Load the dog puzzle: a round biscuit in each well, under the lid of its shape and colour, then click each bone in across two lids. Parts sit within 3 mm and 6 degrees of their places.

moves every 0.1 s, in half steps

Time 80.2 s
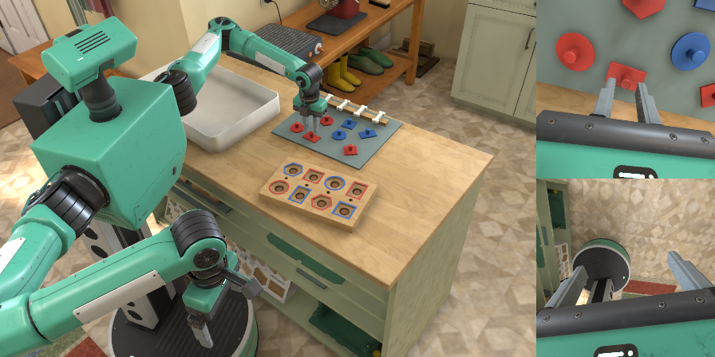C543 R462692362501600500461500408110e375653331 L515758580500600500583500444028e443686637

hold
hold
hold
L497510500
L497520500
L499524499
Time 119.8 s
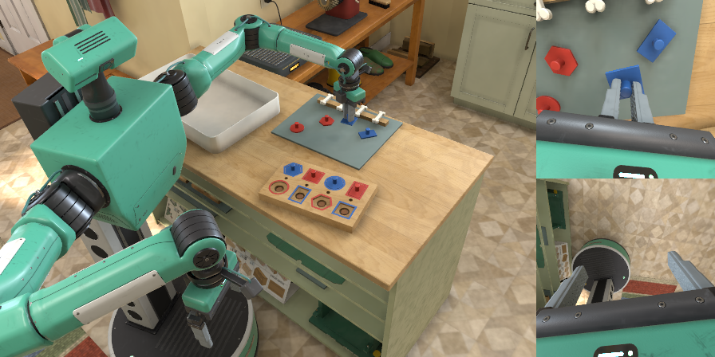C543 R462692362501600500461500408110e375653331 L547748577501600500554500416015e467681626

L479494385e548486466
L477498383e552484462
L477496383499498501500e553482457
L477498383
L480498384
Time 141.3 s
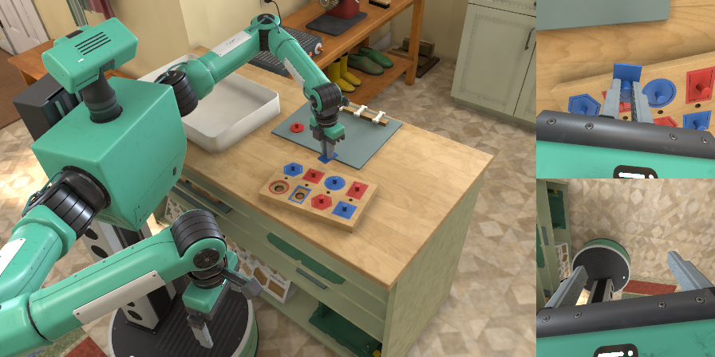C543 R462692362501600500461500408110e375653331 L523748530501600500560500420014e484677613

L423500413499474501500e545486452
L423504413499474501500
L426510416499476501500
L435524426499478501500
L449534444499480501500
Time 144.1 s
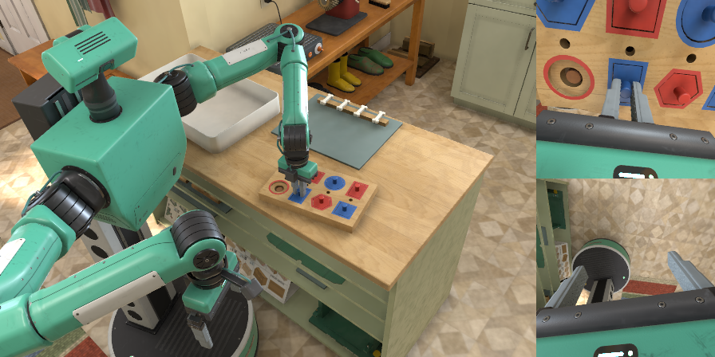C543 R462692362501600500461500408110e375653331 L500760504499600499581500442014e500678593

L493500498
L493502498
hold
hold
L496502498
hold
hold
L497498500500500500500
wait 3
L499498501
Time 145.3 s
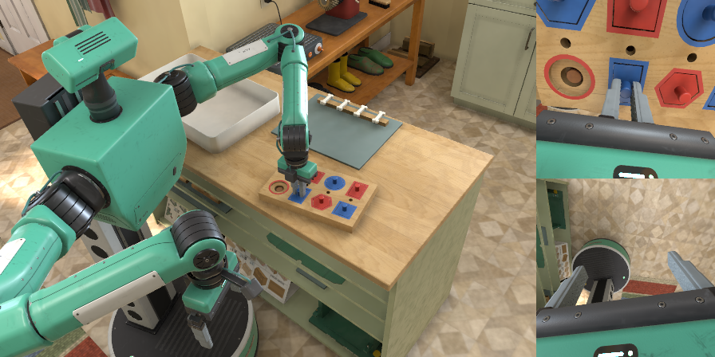C543 R462692362501600500461500408110e375653331 L500760504500600500581500442014e500678593

hold
hold
hold
L499498501500500500514
hold
hold
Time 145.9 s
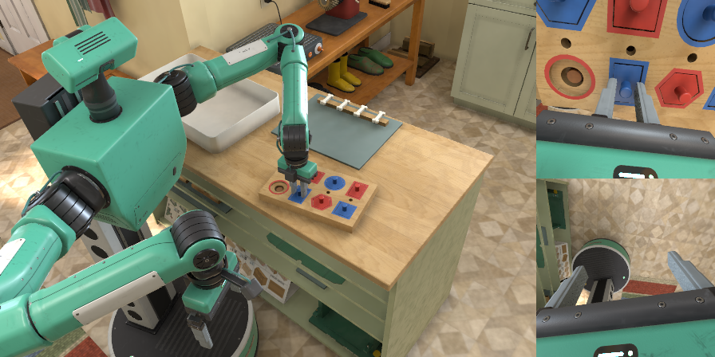C543 R462692362501600500461500408110e375653331 L500759504499600500581500442028e500678593

hold
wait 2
L496484498
L497466500
L497446511
L498440532
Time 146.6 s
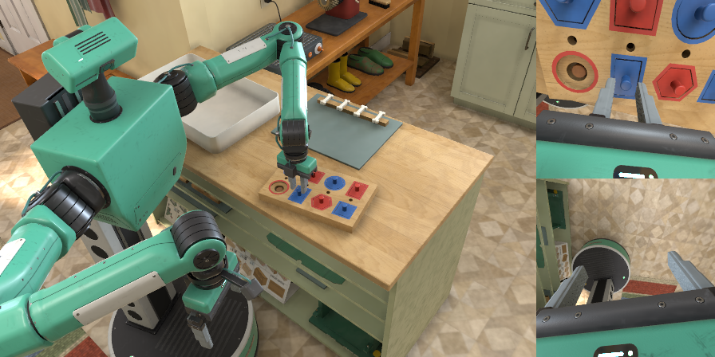C543 R462692362501600500461500408110e375653331 L500753504500600500581500442028e499676595

L500456566
L502484598
L503498613
L503500616500502500500
L501498615
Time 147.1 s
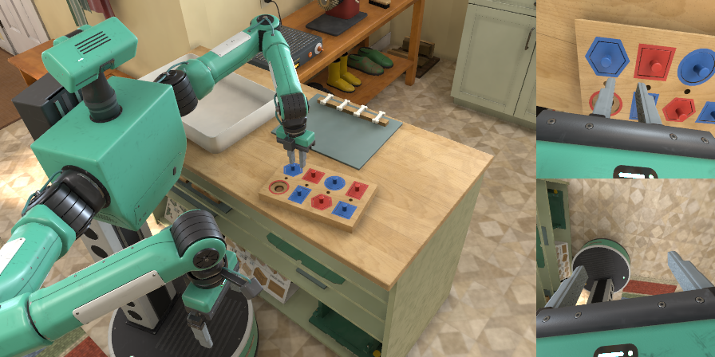C543 R462692362501600500461500408110e375653331 L500748525500600499581500442028e479679618

L503498613
L503500613
L503500613
L501500615e393528544
L501498612e399534536
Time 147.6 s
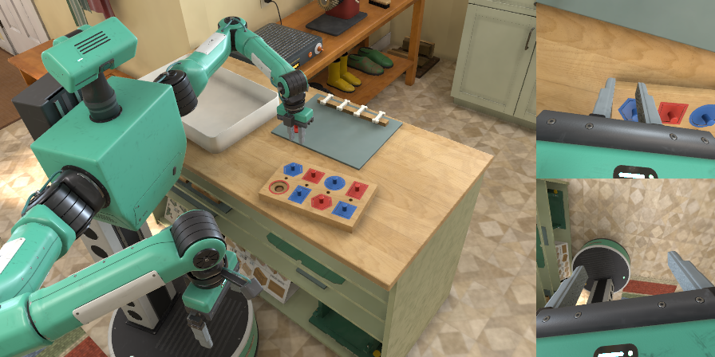C543 R462692362501600500461500408110e375653331 L501748557500600499581500441028e449686635

L501498612e405532527
L501500612503502500500
L501506612503502500500
L503512605e432516510
L501528588e448512506
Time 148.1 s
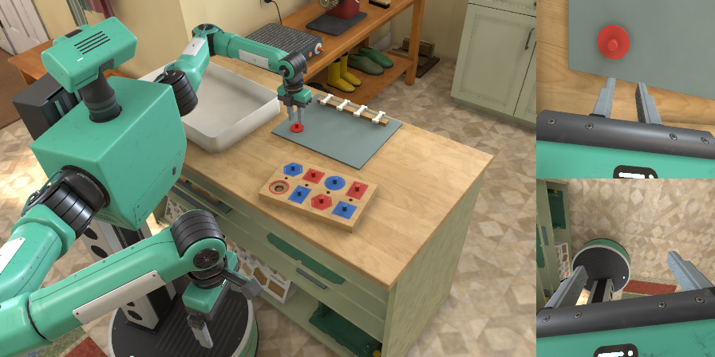C543 R462692362501600500461500408110e375653331 L502749586500600499580500440028e426692640

L500540566e469506502
L499538537e487498501
L500530517e497502500
L498516504e504500499
hold
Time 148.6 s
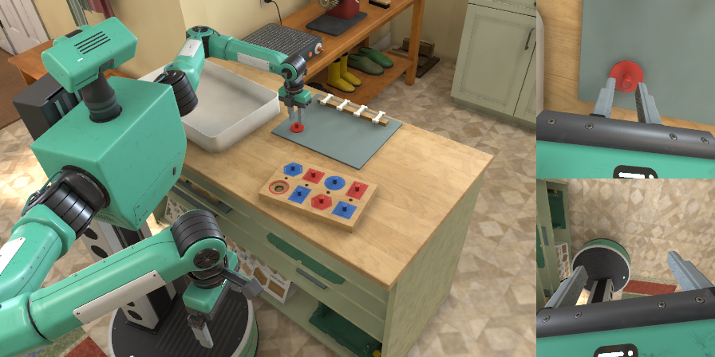C543 R462692362501600500461500408110e375653331 L503758596500600500580500440028e421693640

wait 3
L499498499
hold
L497498497
hold
hold
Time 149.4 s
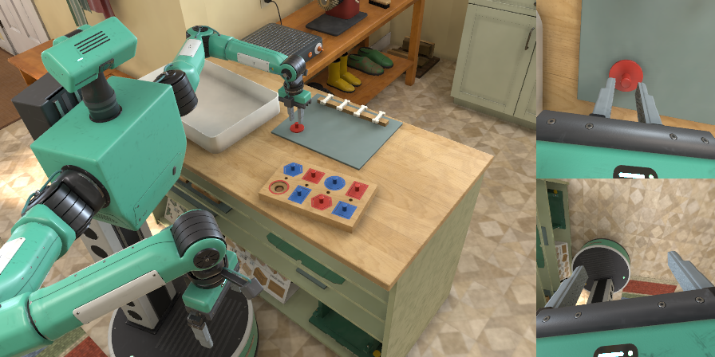C543 R462692362501600500461500408110e375653331 L502758596500600500580500440028e421693640

hold
L500508500500502500500
L499520499
L497524500
L497522500
L497516500
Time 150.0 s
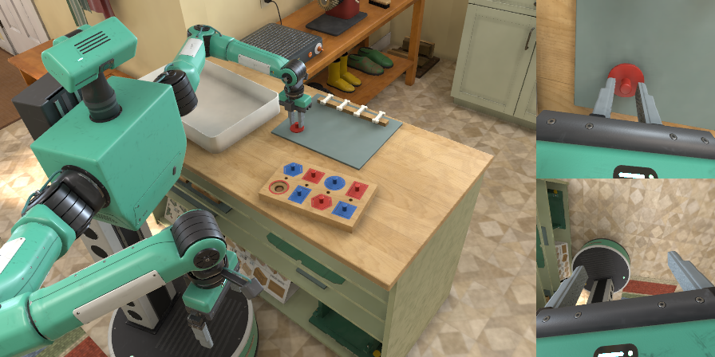C543 R462692362501600500461500408110e375653331 L502762596500600500580500440028e422692640

L499510499
hold
hold
L499498499500500500482
hold
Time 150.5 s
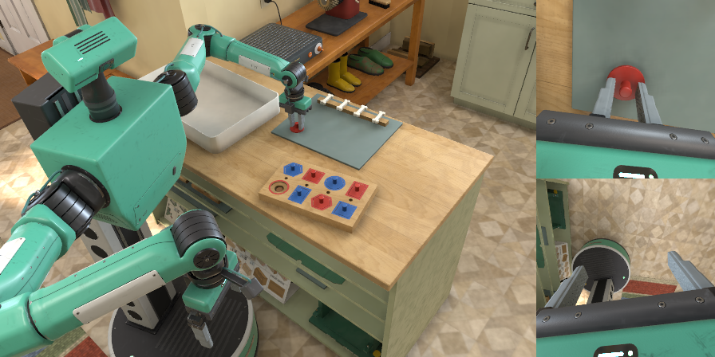C543 R462692362501600500461500408110e375653331 L502764595500600500580500440024e423692640

hold
hold
hold
L499498501499500499495
hold
L497498500500500500500
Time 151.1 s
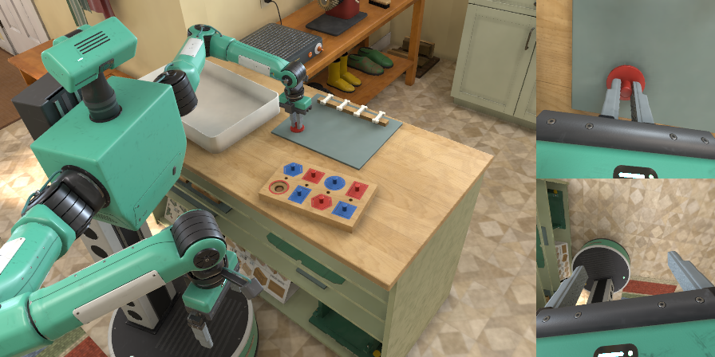C543 R462692362501600500461500408110e375653331 L503764596500600499580500440015e422692640

hold
L499496499
L499480499
L496462496e494510500
L492436480
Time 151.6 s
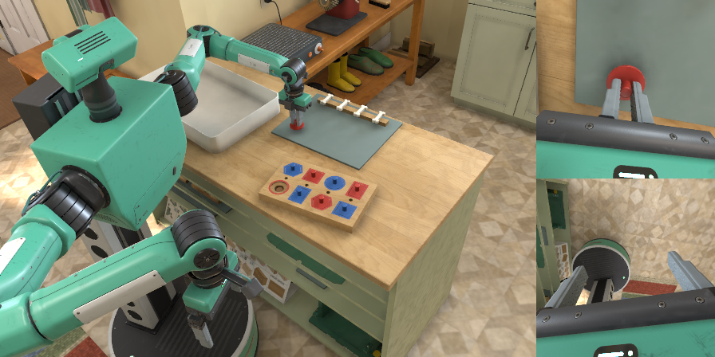C543 R462692362501600500461500408110e375653331 L502759595500600500580500440015e422693640

L488422459
L482436429
L477462406e550492494
L474484392e564490492
L474494389e578482486
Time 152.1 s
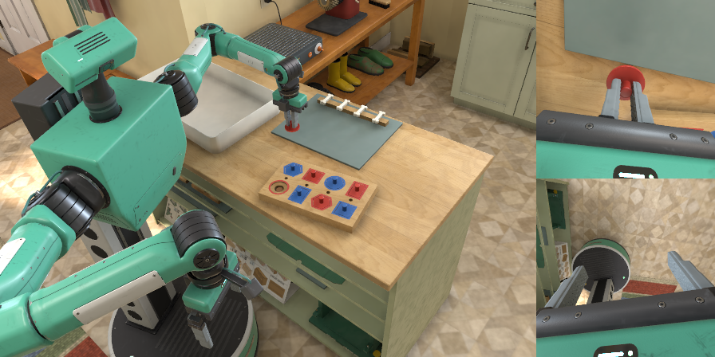C543 R462692362501600500461500408110e375653331 L498748573500600500580500440015e430691639

L473498388e587480481
L472500389
L473498388
L472500386
L475498386
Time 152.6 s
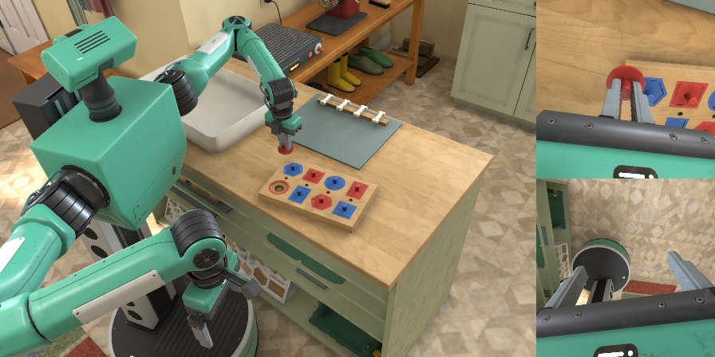C543 R462692362501600500461500408110e375652331 L491748544500600500580501440015e456684632

L473500388
L473504388
L474510392
L478524408e600484405
L481536427e577492418
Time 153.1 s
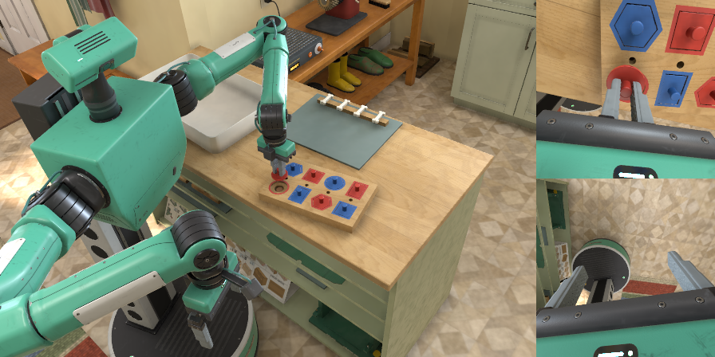C543 R462692362501600500461500408110e375652331 L485751519499600501580501440015e487677610

L488536459
L495530483
L497516497
L500504500
hold
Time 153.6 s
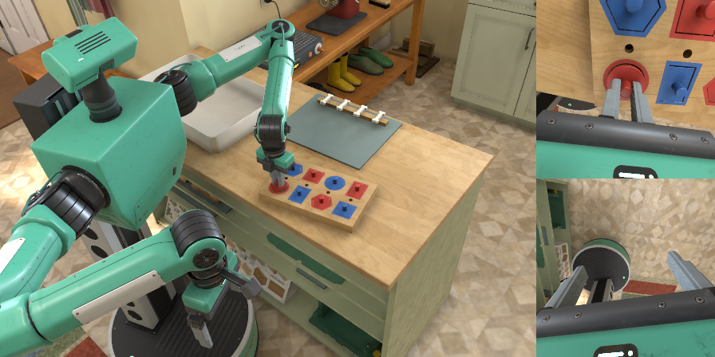C543 R462692362501600500461500408110e375653331 L484757513499600500580500440015e493678603

hold
L497502500
L499506499
L500508500
L500510500
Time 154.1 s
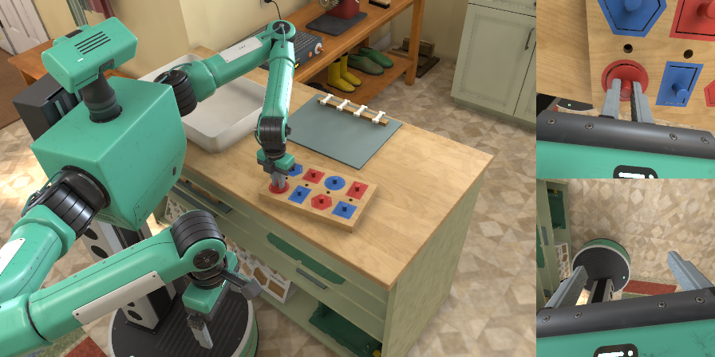C543 R462692362501600500461500408110e375653331 L484758513499600500580501440015e494679602

L499508501
L499508501
L500506500
hold
hold
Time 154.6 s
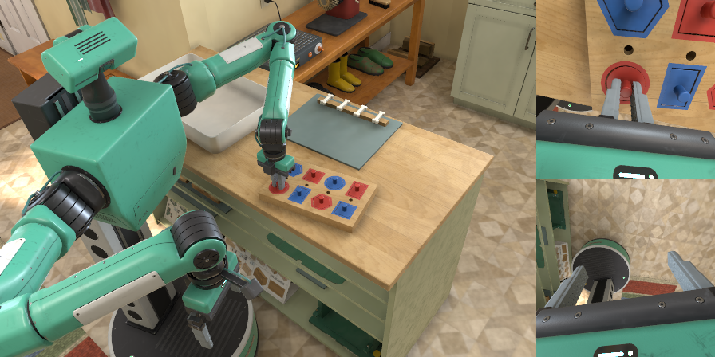C543 R462692362501600500461500408110e375653331 L484760513499600500580501440015e494680602

L500500500500500500514
hold
hold
hold
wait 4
L497500503
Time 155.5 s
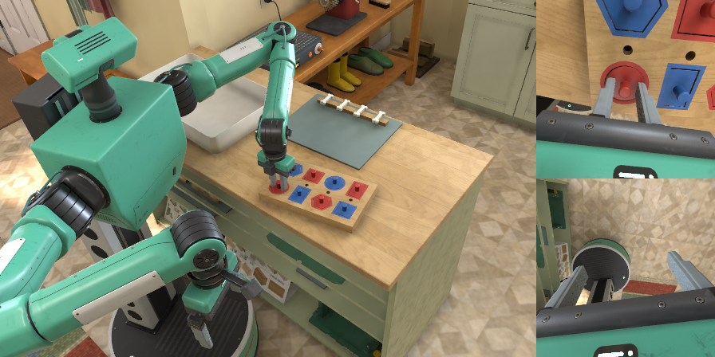C543 R462692362501600500461500408110e375653331 L484760513499600500580501440029e494680602

hold
hold
hold
L499480501
L501460504
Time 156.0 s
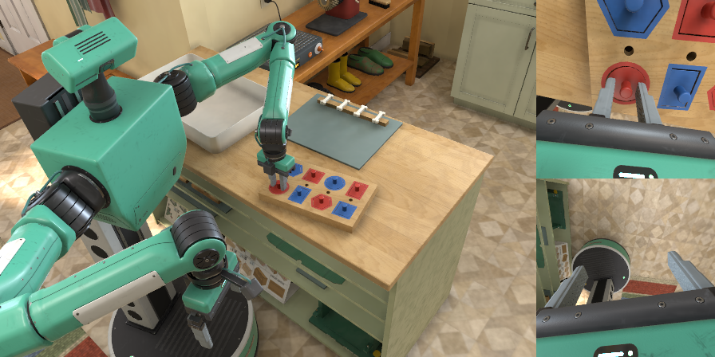C543 R462692362501600500461500408110e375653331 L484759513499600500580501440029e494679603

L517444517
L537442536
L561458555
L577482573
L584496580e445506550
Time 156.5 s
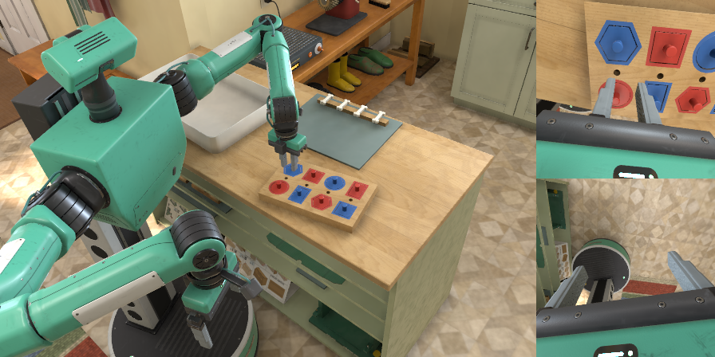C543 R462692362501600500461500408110e375653331 L496748524499600500580501440029e482678615

L586500578501498499500
L587498577
L586500578
L586498578
L586498578
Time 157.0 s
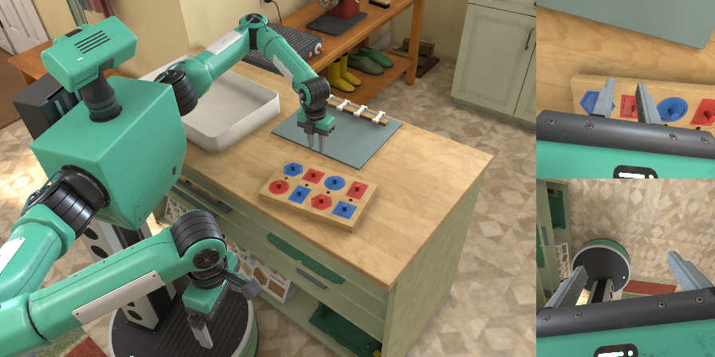C543 R462692362501600500461500408110e375652331 L519748544499600500580501440029e471680623

L586498578
L584498577
L586498576
L587498577
L586498576e520492484
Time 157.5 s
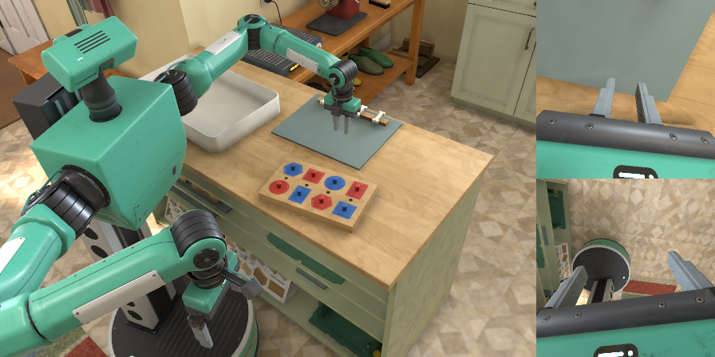C543 R462692362501600500461500408110e375652331 L542748565499600500580501440029e471681624

L586498576e527490479
L587498574e532488475
L586500576
L586502576500498497500
L583512573
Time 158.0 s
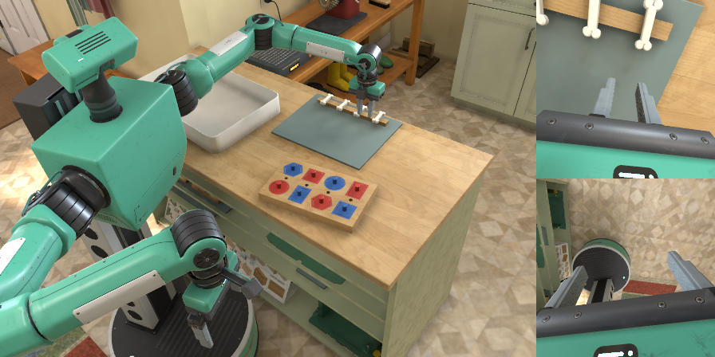C543 R462692362501600500461500408110e375653331 L565748586500600500581500441029e478679618

L571528560
L553540544
L532540525501500499500
L512532510
L501516499
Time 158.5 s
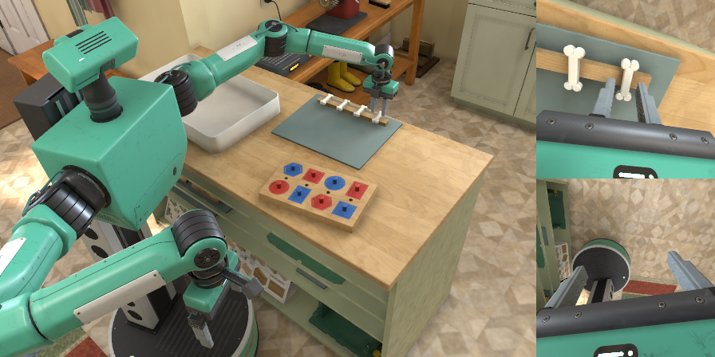C543 R462692362501600500461500408110e375653331 L577757597500600500581500441029e487681610

hold
hold
hold
hold
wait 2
L497496497
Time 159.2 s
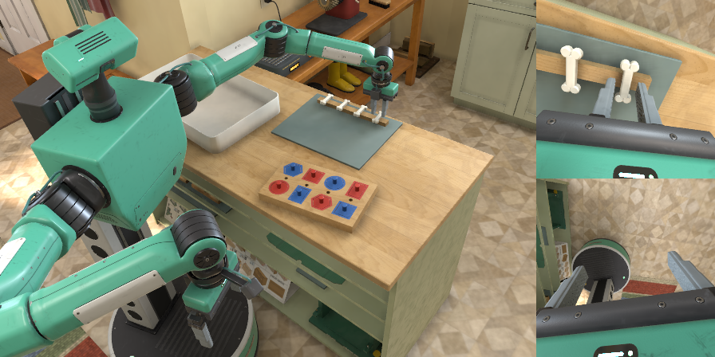C543 R462692362501600500461500408110e375653331 L577758596500600500581500441029e487681610

hold
L499496499
hold
hold
L497508500
L497518500
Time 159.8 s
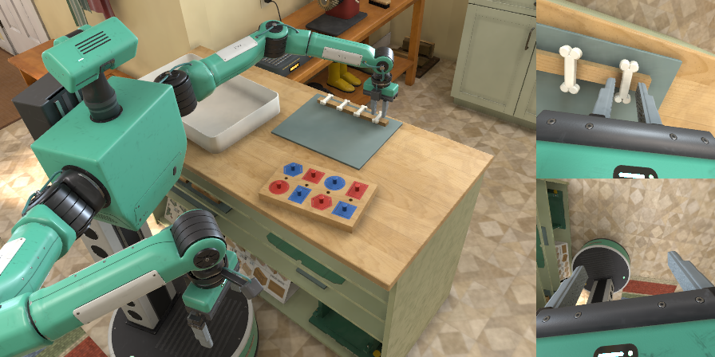C543 R462692362501600500461500408110e375653331 L577759596500600500581500441029e487682610

L497518500
L499512499
hold
L499500499
hold
L497498500500500500471
